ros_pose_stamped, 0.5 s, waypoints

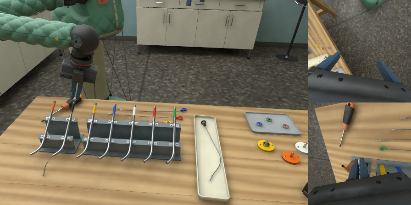R 718 -685 135, -21 -19 -96, 66 70 -28, 5. L 814 -66 384, 0 0 -100, 0 100 0, 110. Camera 1365 -1078 568, -51 67 -54, 79 62 2
right_pose: {position: {x: 0.7176, y: -0.6852, z: 0.1352}, orientation: {x: -0.369, y: -0.919, z: 0.128, w: 0.060}}
right_gripper: {position: 0.0051}
left_pose: {position: {x: 0.8136, y: -0.0658, z: 0.3838}, orientation: {x: 0.000, y: -1.000, z: -0.001, w: 0.001}}
left_gripper: {position: 0.1100}

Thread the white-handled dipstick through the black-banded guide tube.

right_pose: {position: {x: 0.7264, y: -0.6940, z: 0.1310}, orientation: {x: -0.386, y: -0.907, z: 0.105, w: 0.132}}
right_gripper: {position: 0.0000}
left_pose: {position: {x: 0.8133, y: -0.0654, z: 0.3840}, orientation: {x: 0.000, y: -1.000, z: -0.001, w: 0.000}}
